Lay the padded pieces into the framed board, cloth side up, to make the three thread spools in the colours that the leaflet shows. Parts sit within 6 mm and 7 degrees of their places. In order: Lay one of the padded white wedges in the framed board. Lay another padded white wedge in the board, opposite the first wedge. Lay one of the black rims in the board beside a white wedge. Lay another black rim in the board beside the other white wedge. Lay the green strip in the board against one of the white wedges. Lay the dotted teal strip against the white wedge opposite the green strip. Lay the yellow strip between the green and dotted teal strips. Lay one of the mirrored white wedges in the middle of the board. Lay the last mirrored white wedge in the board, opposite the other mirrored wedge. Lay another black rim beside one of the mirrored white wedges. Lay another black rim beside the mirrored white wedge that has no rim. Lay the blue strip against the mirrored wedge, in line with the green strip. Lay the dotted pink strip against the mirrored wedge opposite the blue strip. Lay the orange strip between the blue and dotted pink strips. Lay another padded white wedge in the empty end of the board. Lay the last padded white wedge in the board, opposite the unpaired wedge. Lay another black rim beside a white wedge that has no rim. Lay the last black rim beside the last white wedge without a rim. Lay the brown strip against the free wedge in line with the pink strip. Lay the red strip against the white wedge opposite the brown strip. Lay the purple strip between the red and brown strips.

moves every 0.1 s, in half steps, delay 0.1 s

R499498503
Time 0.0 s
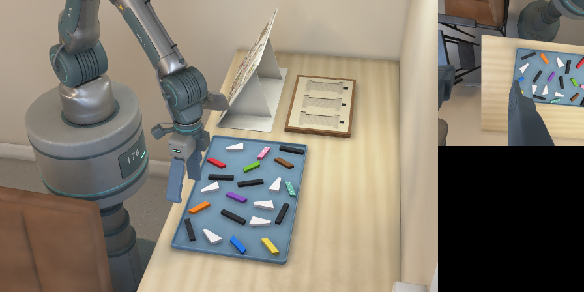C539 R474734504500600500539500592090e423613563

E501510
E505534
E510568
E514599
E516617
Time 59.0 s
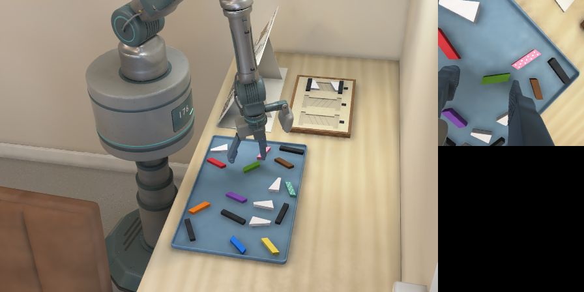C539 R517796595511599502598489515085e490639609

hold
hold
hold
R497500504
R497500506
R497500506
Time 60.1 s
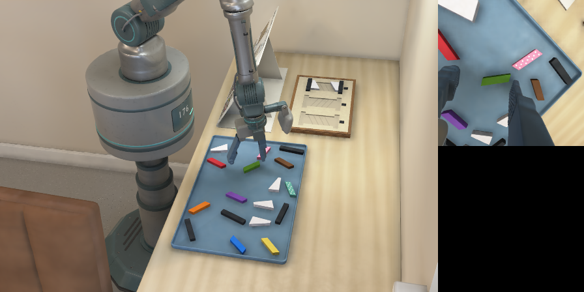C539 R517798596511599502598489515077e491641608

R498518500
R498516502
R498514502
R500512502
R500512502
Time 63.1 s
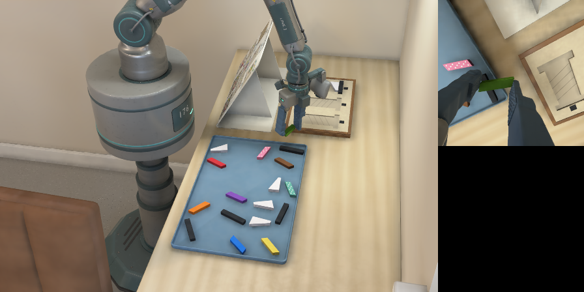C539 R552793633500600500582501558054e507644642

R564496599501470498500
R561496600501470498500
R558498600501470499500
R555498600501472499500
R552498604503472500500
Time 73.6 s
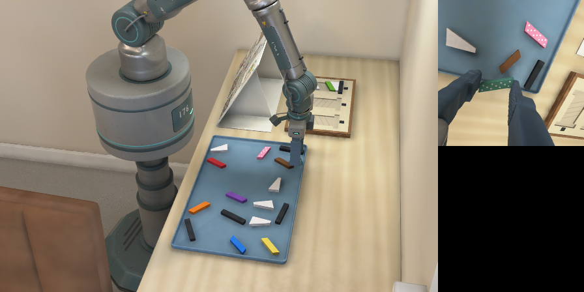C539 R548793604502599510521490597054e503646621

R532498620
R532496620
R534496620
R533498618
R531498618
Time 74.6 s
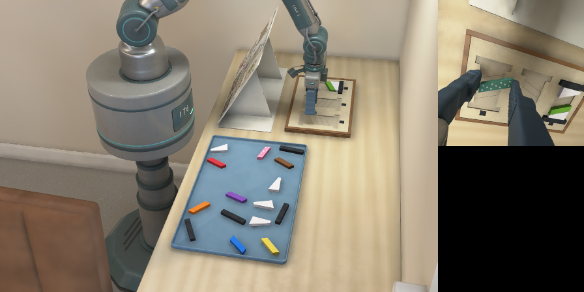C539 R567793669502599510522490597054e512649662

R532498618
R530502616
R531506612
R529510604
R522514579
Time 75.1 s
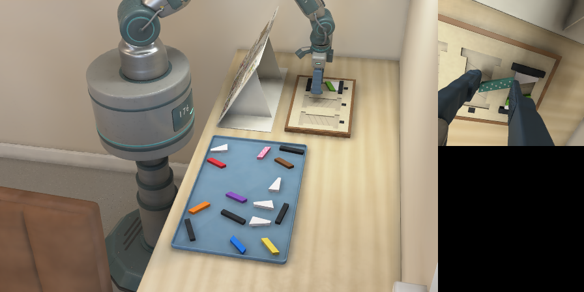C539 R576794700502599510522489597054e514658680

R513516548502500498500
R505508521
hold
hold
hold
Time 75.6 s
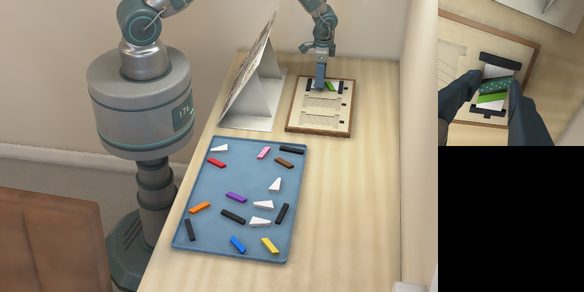C539 R579797710503599511522489597054e514662684

hold
hold
R497498497
R497496495
hold
hold
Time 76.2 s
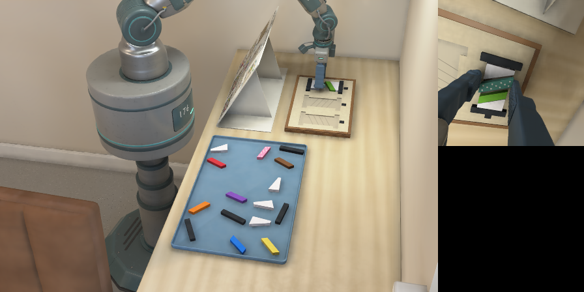C539 R579797709503599511522489597054e514662683

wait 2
R498502500
R498506500498500500500
R498508500
R498508500
R498508500500502498500
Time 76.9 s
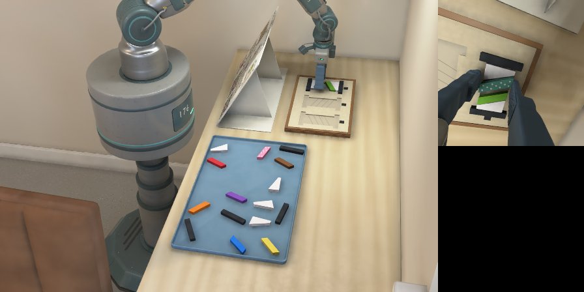C539 R579799710503599510522490597054e515664684

R498508500
R496508501
R494504501
hold
R494502501
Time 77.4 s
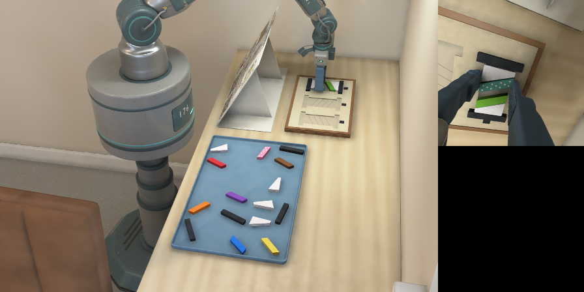C539 R579801710503600509522490597054e515665684

hold
hold
R498496498500500500500
hold
hold
hold
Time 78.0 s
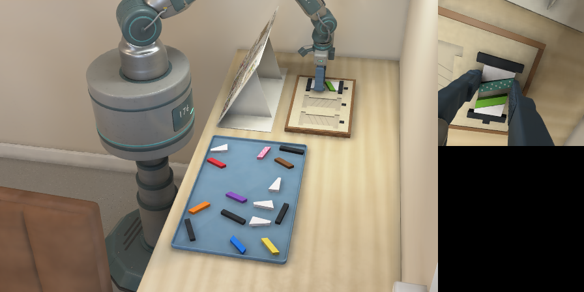C539 R579801710503600509522491597054e515665685

R498498498502500500530
hold
hold
hold
R498496500
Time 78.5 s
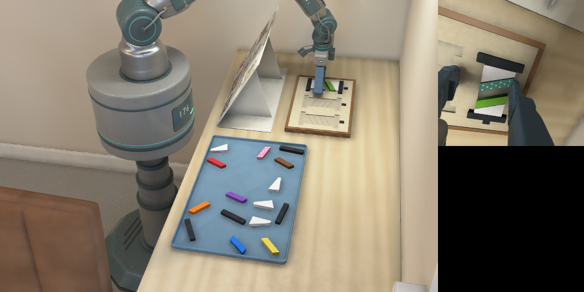C539 R578801710503599510522490597084e515665684

R497480503
R495456507
R493448497
R491460477
R483476442500498502500
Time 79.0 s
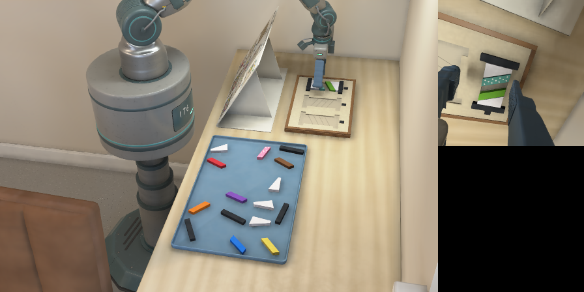C539 R578793709504599510522490597084e512658683

R474482412500494502500
R466486391500494500500
R463490381498494500500
R462494379498494500500
R464496381
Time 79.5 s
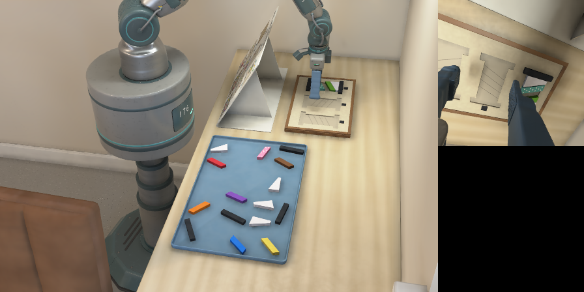C539 R569790680503599510517490598084e511649667

R464498380498496500500
R464498378498494502500
R463498378498494502500
R463498380498494500500
R462498380496494501500
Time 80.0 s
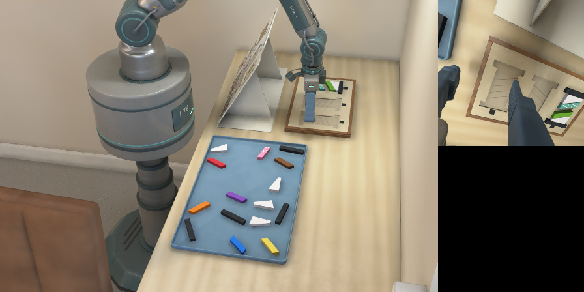C539 R560790648502600510512490599084e508644647

R464498379496496500500
R465496379498496500500
R464498379498494500500
R463498379498494500500
R464498378498494500500
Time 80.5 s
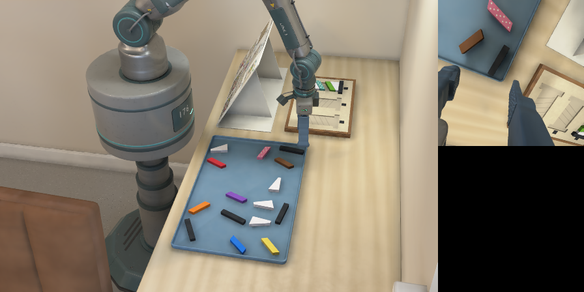C539 R550790616502600509507491599084e503643627

R466496378496496502500
R465498380496496502500
R464498380496494500500
R463498381498494500500
R465498381498494500500
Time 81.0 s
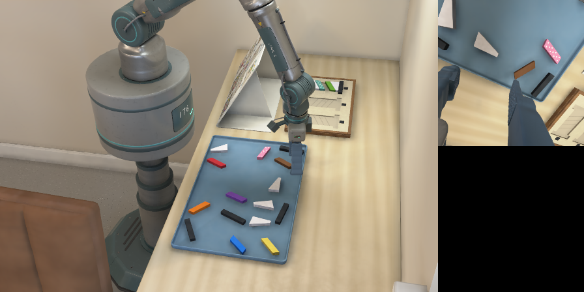C539 R541790583501600508501492600084e496646608

R466498380
R466498380496496502500
R464498380496494502500
R465496382496494500500
R465496381496494500500
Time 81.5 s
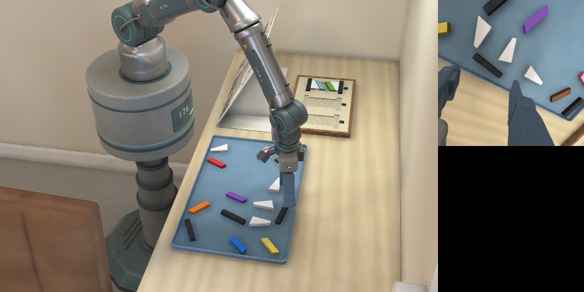C539 R531790550500600507496493600084e487653591

R466498383496494500500
R466502382498496500500
R467506384498496500500
R467508390496494500500
R473512412
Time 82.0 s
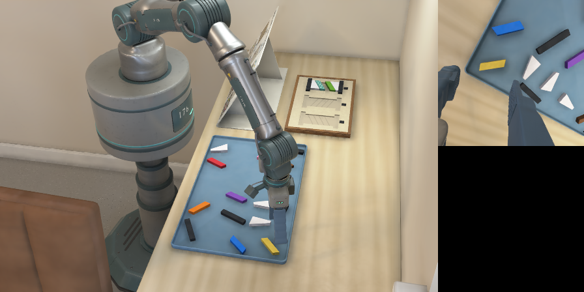C539 R522792518500600506491494599084e480667577

R481516440496498500500
R491512469498498500500
R497504490
hold
hold
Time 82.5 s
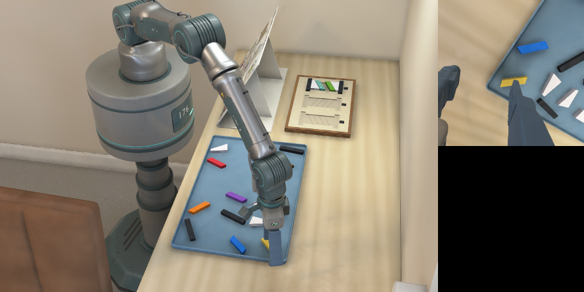C539 R520795509500600506490494599084e478675572

hold
hold
R500496504
R501496506
hold
hold
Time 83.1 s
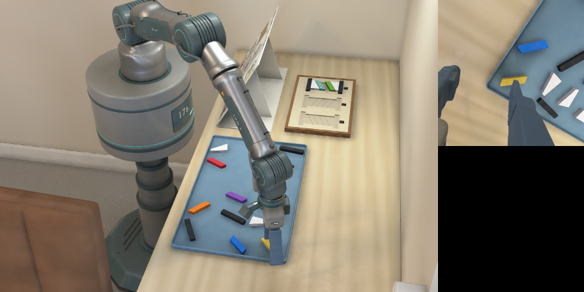C539 R520795510500600505490495599084e478674573

hold
R498514504
R497532506
R497532506
R500522504
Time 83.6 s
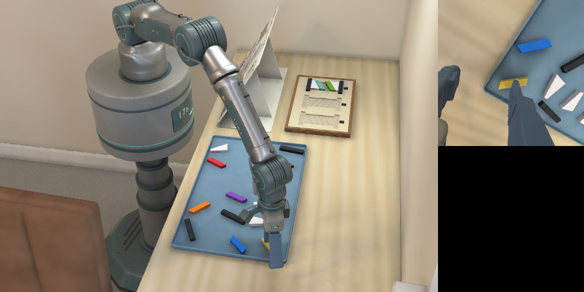C539 R520800510500600505490495599084e479678572

R500514502
R498512504
R498508504
hold
R498504504500498502500
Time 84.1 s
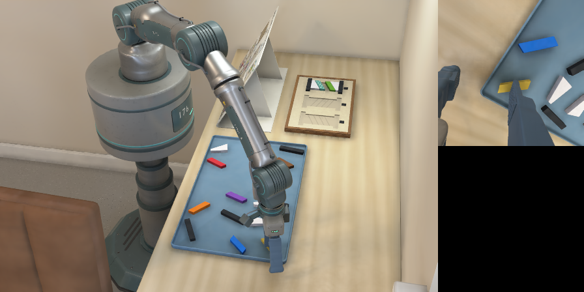C539 R520803510500600505490495599084e479680572

hold
R498504504500500500500
hold
hold
R497502506
R495502510
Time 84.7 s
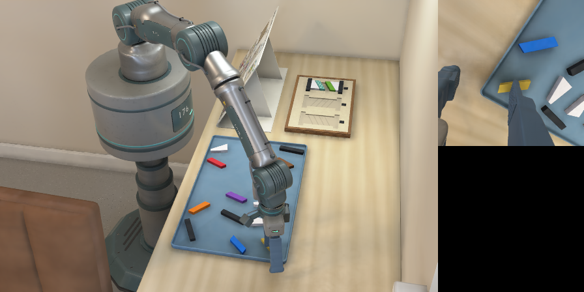C539 R520803510500600505489495599084e479680572

R492502515
R490502521
R492502521
R494502515
hold
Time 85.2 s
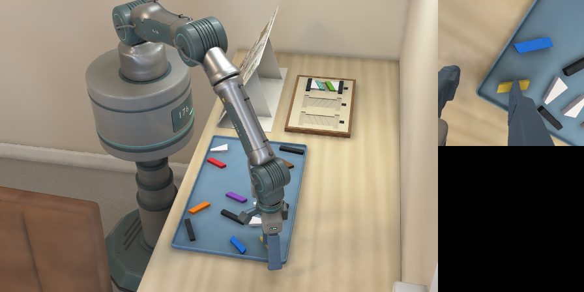C539 R519802513500600504489496599084e479677573

R497500508
R497488506
R497478506
R498478502
hold
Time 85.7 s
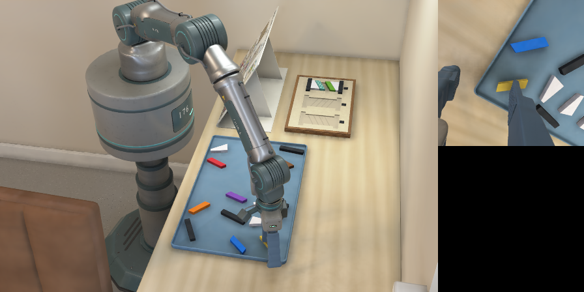C539 R519800513500600505489495599084e479674573

hold
hold
R500484504500500500477
R500474504
R499470510
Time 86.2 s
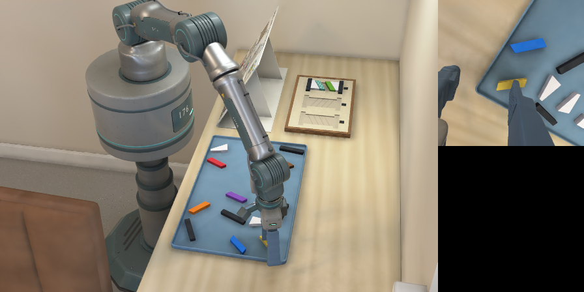C539 R519798513500600505489495599084e478672574

R496476518504500500500
R497482528506500501500
R496494536508500501500
R497504532506500501500
R498510520504500500500
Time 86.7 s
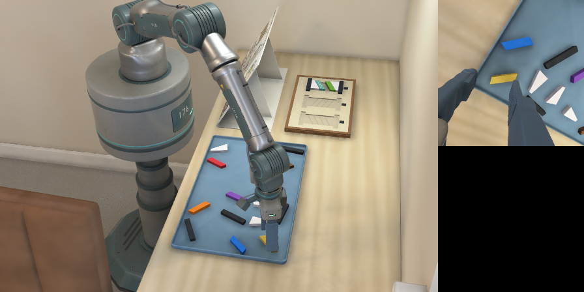C539 R518794519499600509489491599061e478668575

R499508512
hold
hold
hold
R500514502
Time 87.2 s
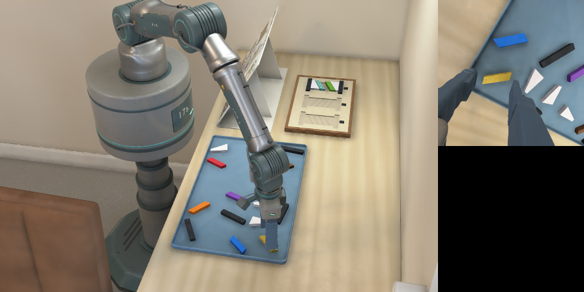C539 R518796521499599511489489599061e479669575

R500530504
R499530506
R498518504
R498512502500500500500
R498510502
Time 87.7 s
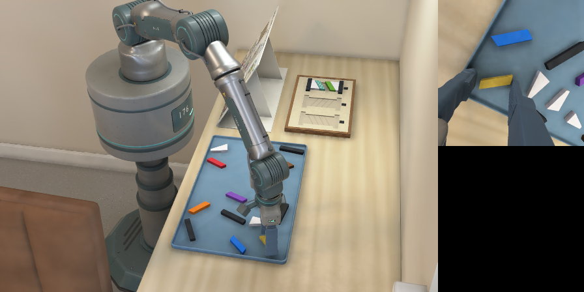C539 R518803521499599511489489599061e480674574

hold
R500498502
hold
hold
R500496502500500500491
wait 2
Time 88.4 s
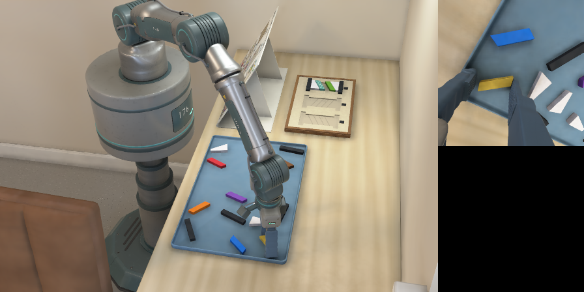C539 R518804521499599511489489599060e480675574

hold
hold
hold
R498482504
R498456504
R501446512500494500500
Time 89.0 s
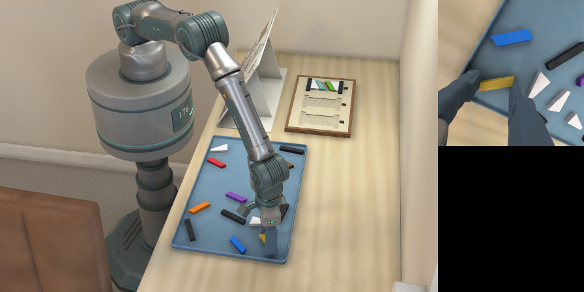C539 R518800521499599511489489599054e479671574

R507458529500486500500
R517474555500472500500
R529480586500458500500
R535484608500450500500
R538490619499446502500
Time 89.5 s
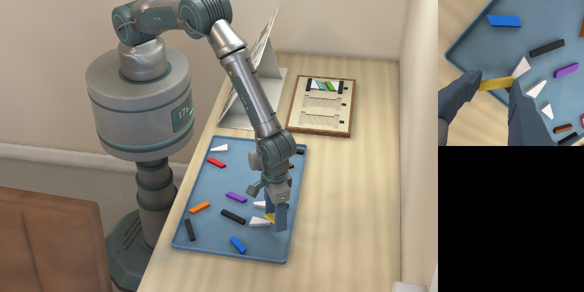C539 R524793538496599510461490591054e484659584

R537496621502446501500
R539498623502446501500
R538496620502446501500
R538496621500446500500
R538498620501448499500
